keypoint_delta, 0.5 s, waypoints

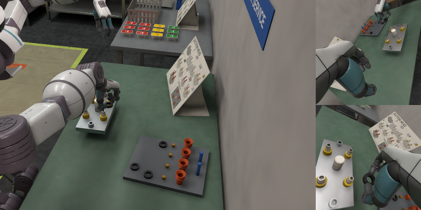R -164 811 1083, 1 100 -1, 57 0 82, 16, tips 24 32 133, 26 83 135, 8 55 80. L -256 678 1570, 0 100 0, -62 0 78, 50, tips 21 -23 153, 30 -93 155, 6 -94 154. Base. Camera 981, 4 59 81, 100 -6 0

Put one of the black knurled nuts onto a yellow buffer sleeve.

R472525527509499511488499489t500505499i501493498m500499500 L500500500503500496498500503t500500500i500500500m500500500 B500500500
